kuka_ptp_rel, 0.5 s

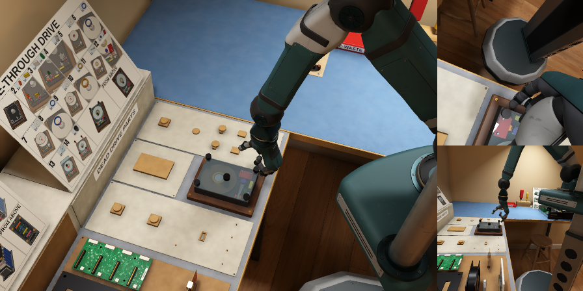R joints -44 42 122 17 -169, 378 278 85, 51 33 -80, -67 -43 -60, 48, tips 15 4 124, 16 90 126, 7 44 74. Torso joints 740. Base. Camera -340 606 1145, 59 -19 -79, -31 -95 0

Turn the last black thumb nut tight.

PTP_REL {A1 0.07, A2 0.94, A3 -2.52, A4 1.60, A5 11.66}
GRIP(48.4)
